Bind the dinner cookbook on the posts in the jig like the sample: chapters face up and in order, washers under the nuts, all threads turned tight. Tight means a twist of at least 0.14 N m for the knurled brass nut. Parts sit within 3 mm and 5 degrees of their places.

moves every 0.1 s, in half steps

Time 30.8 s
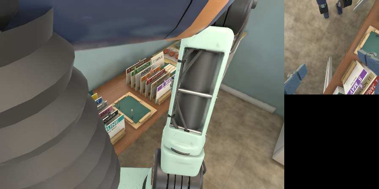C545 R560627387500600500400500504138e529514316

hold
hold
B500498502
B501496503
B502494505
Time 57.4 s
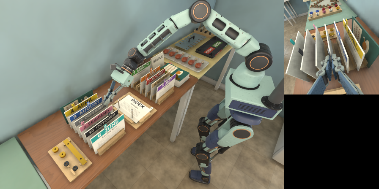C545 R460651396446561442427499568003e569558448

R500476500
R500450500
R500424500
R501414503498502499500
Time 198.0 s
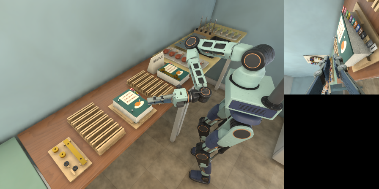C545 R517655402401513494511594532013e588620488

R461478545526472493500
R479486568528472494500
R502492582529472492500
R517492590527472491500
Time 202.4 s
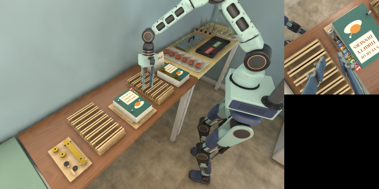C545 R515656437502598480413492451038e587539454

R495502497523468507500e492492471
R495502497521468507500
R495502497520470506500
R496502495516476504500
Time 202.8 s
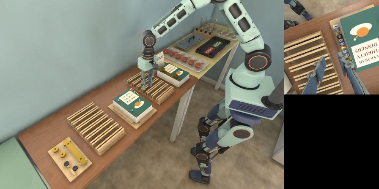C545 R514656437500600496427497431038e585537448

R497502496512482502500
R497500501508490502500
R499500502
hold
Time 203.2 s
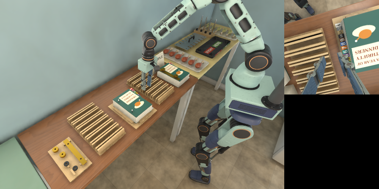C545 R514657437500600501432500427038e585536445

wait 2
B501501500
B502504500
B503507500
B504510500
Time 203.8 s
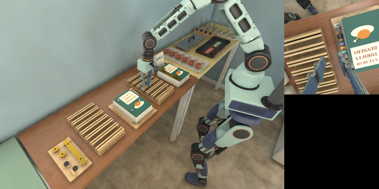C545 R512657436500600501432500427038e584536444

B505513500
B506516500
B507518500
B508521500
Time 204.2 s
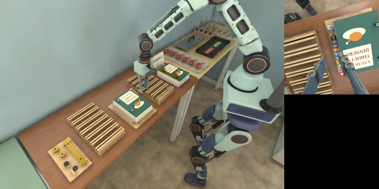C545 R508657430500600501432500427038e579536439

B509523499
B510525499
B511527500
B512530500
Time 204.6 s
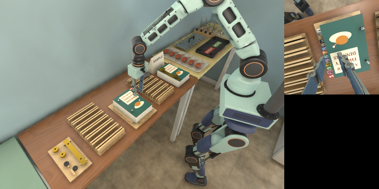C545 R500657422500600501432500427038e571536430

B513532500
B514534500
B514535500
B514536499
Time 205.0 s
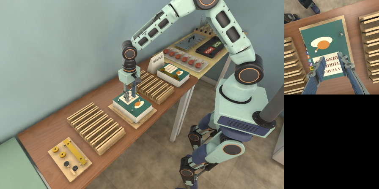C545 R489657411500600501432500427038e560536419

B515537499
B516538500
B516539500
B516540500
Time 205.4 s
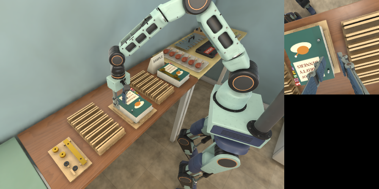C545 R477657398500600501431500427038e548536406

B516540499
B516540499
B516539500
B516539500
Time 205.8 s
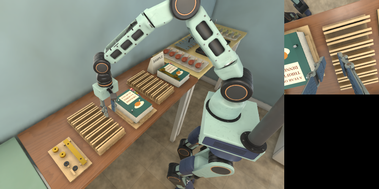C545 R464657385500600501431500427038e535536393

B515539500
B515538500
B515537500
B515536499
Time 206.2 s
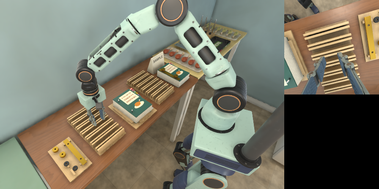C545 R452657371500600501431500427038e523536380

B514535499
B513533500
B512531500
B512530500
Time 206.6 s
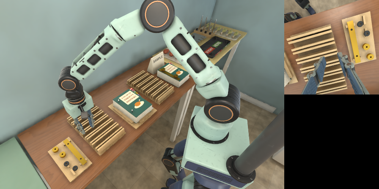C545 R441657360500600501431500427038e512536368

B512528500
B511525500
B509523499
B508521499
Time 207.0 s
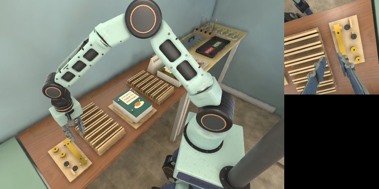C545 R432657352500600501431500428038e504536360

B507518500
B506515500
B505513500
B504510500
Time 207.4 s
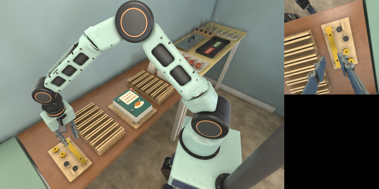C545 R428657346500600501431500428038e499536354

B503507500
B502504500
hold
hold
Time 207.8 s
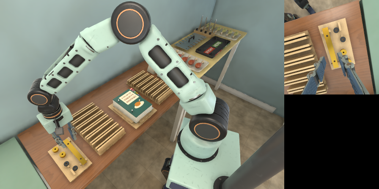C545 R426657345500600501431500428038e497536353

hold
R503516499
R505536496
R507556495500498500500
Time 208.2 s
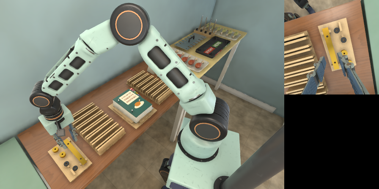C545 R426660344500600501431500428038e496538353

R507564495
R506558497
R502544496499500502500
R501530498
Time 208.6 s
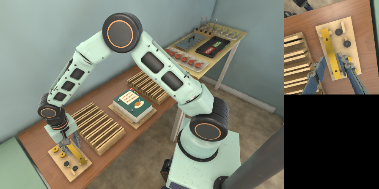C545 R427672343499600500432500427038e491543353

R502520501
R500510500
hold
hold
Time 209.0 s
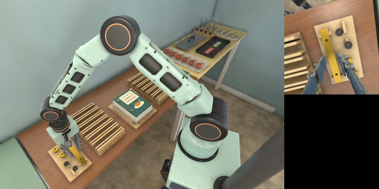C545 R427675343499600500432499427038e490544353

R500500500500500500462
hold
hold
hold
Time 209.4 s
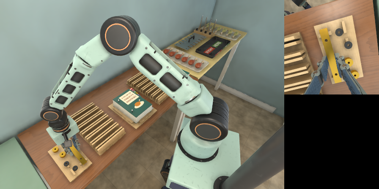C545 R427675343499600500432499427021e490544353

hold
hold
hold
hold
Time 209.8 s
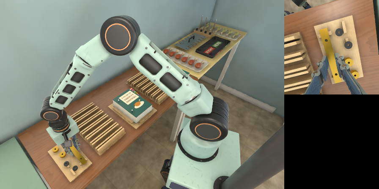C545 R427675343499600500432499427021e490544353

R500474500
R503450504
R514438516
R529442531
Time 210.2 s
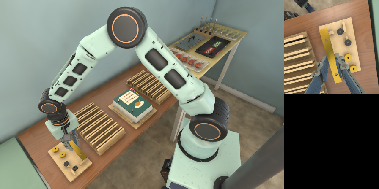C545 R429665346499600500432499427021e495539353

R543450547
R557462559e555464528
R567474571
R569482576
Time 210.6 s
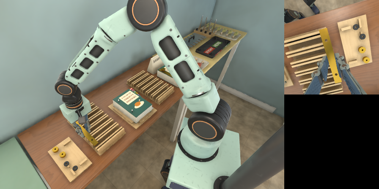C545 R442658359499600500432499427021e507530358

R572486578
R574488579
R576492580
R574494579
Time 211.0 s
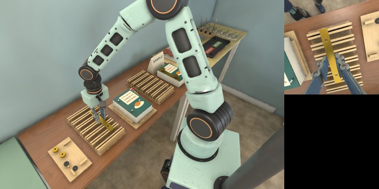C545 R458656376499600500432499427021e519525363

R574494579
R574494579
R568496573e545494521
R561496565
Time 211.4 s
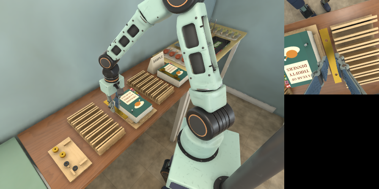C545 R474655392499600500432499427021e530523367

R546496551
R532498534
R519500521
R509500509
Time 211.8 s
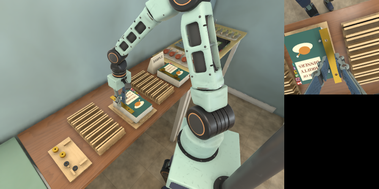C545 R480655399499600500432499427021e534522369

hold
hold
hold
R509502509
R518506518
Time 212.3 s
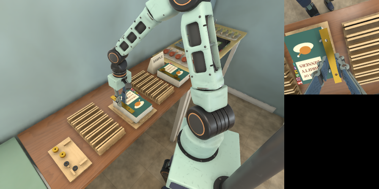C545 R481655400499600500432500427021e534522369

R519510519
R514514512
R506516505
R504516502
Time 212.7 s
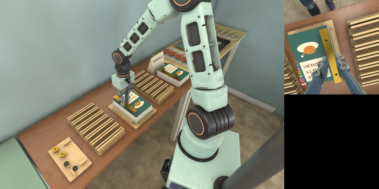C545 R484658403499600500432499427021e535523372

R500518500
R500520500
R500518500
R500514500
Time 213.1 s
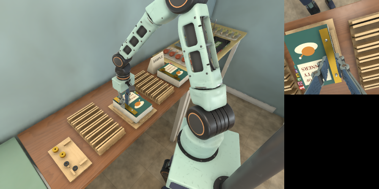C545 R484662403499600500432500427021e533525374

R500508500
hold
hold
R501500498500500500510
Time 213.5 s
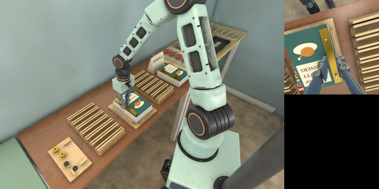C545 R484663403499600500432500427021e532526374

R500500500500500500509
hold
hold
R500496500
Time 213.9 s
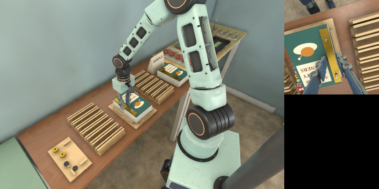C545 R484663403499600500432500427030e532526374

R500476500
R499454497500498500508
R492440489500496500500
R481442479500492500500
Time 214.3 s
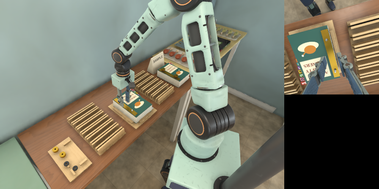C545 R483654402499600500433500426038e536522369

R466458462500490500500
R452480444500490500500
R440498429500490500500e476502490
R435508421500488500500
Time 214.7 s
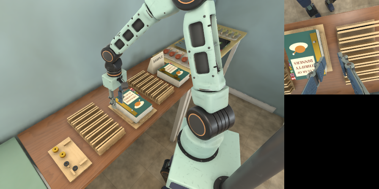C545 R474649391499600501438500421038e533520364

R433516420500488500500
R432520418499488502500
R430522417499490502500
R432524418498490499500
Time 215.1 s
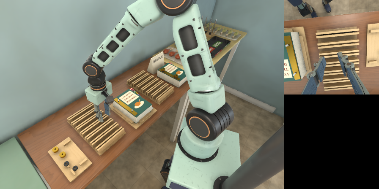C545 R459653373499600501445500416038e523523362

R432526418500488500500
R434528419499488502500
R434526419499488502500
R433526420499490502500e439536487
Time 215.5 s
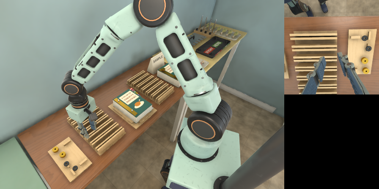C545 R444658355500600500453500412038e509529359

R433528420499490502500
R435528421499488502500
R437526425499488502500
R441524431499490502500
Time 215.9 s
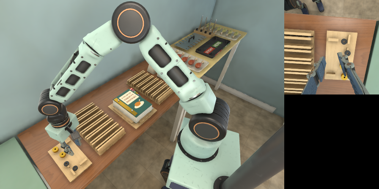C545 R430664338499600500460500408038e496538354

R456518446500492500500
R470512462499494502500
R483506480499496502500
R491502491
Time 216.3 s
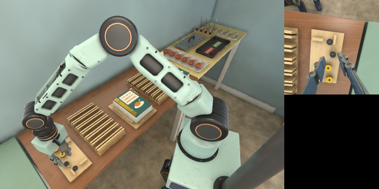C545 R423667330500600500465500406038e489544350

hold
hold
hold
R500510500
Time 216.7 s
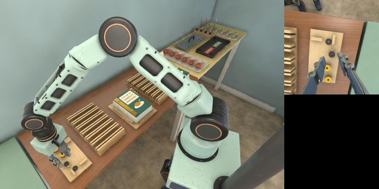C545 R422667329499600500465500406038e489544349

R500520500
R500528500502500501500
R500532500
R500530500
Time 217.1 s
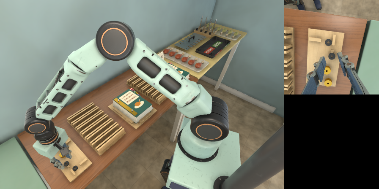C545 R422673329499600501465500406038e487546349

R498522499
R498512499
R500504500
hold
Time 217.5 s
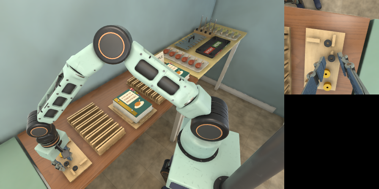C545 R422676329499600501465500406038e485548348

R502500501500500500462
hold
hold
hold
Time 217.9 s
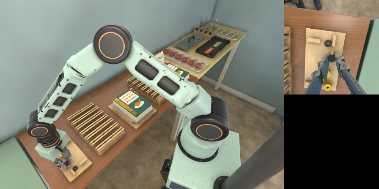C545 R422676329499600501465500406020e486548349

hold
hold
hold
hold
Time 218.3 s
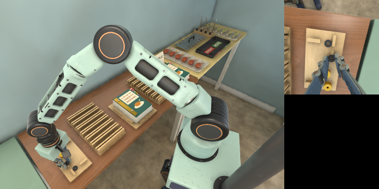C545 R422676329499600501465500406019e486548349

R499476502
R501450503500498500500e521476511
R508438515500492500500
R517442532500486500500
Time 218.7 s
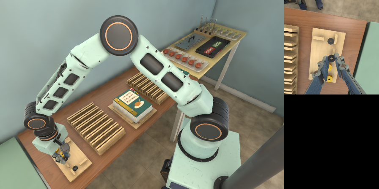C545 R423666331498600501469500405019e490543350

R529452549498480499500
R539464563498476499500
R542474576500476500500
R547480583501476498500
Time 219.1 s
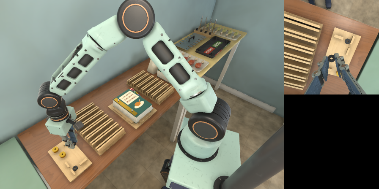C545 R432658346498600500486500401019e500536358

R551486589501474498500
R552488590501474498500
R553490593501476498500
R553492593500476500500e555492546
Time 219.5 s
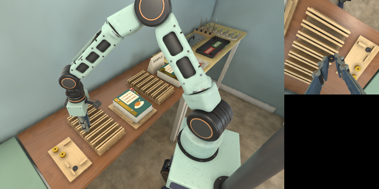C545 R443656365499600500504500400019e511532367

R554492596500474500500e557494547
R556494596500474500500e553496541
R555496594501476498500e550498537
R552496590501476498500
